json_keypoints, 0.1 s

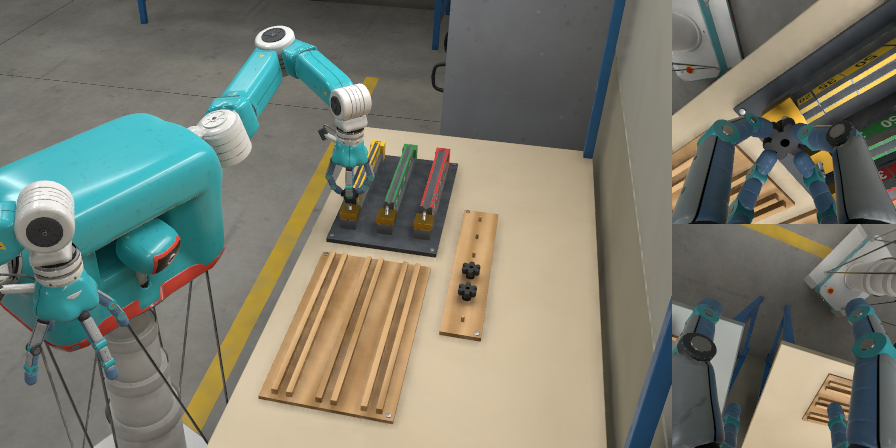R 375 -294 1145, 0 -1 -100, 0 100 -1, 126, tips 0 -73 123, 72 0 123, 0 72 123, -72 0 123. L 221 484 967, 0 0 -100, -60 80 0, 22, tips 0 17 122, 22 0 122, 0 -18 122, -22 0 122. Base. Camera 1140 -657 1871, -53 63 -56, 77 64 0
{"right": {"points": [374.6, -293.5, 1264.6, 374.7, -367.1, 1145.0, 374.7, -221.0, 1144.2], "thumb": [0.0, -72.6, 123.2], "index": [72.4, 0.0, 123.3], "middle": [0.0, 72.4, 123.3], "ring": [-72.4, 0.0, 123.3]}, "left": {"points": [221.0, 483.9, 1086.7, 208.6, 500.5, 966.6, 233.6, 466.7, 966.7], "thumb": [0.0, 17.3, 121.8], "index": [22.3, 0.0, 122.3], "middle": [0.0, -18.1, 122.2], "ring": [-21.9, 0.0, 121.8]}, "base": [0.0, 0.0, 0.000]}

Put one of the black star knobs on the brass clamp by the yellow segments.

{"right": {"points": [374.6, -293.5, 1264.6, 374.6, -367.1, 1145.0, 374.6, -221.0, 1144.3]}, "left": {"points": [222.1, 484.1, 1085.5, 214.1, 494.5, 965.5, 230.2, 472.8, 965.5], "thumb": [0.0, -6.2, 106.3], "index": [-14.7, 0.0, 96.3], "middle": [0.0, 15.9, 96.1], "ring": [12.1, 0.0, 97.8]}, "base": [0.0, 0.1, 0.000]}
